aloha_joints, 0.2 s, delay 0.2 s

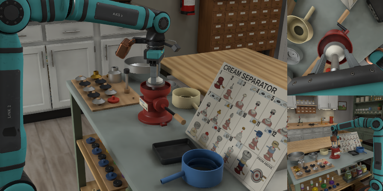R joints -22 2 103 0 76 -130, 625 228 174, 0 0 -100, -47 -88 0, 58. Base. Camera 255 -1056 646, 22 90 -38, 97 -24 0
[-0.384, 0.031, 1.790, -0.001, 1.322, -2.267, 0.53, 0.000, 0.000, 0.000]

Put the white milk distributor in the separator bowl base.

[-0.384, 0.032, 1.793, -0.001, 1.319, -2.267, 0.63, 0.000, 0.000, 0.000]
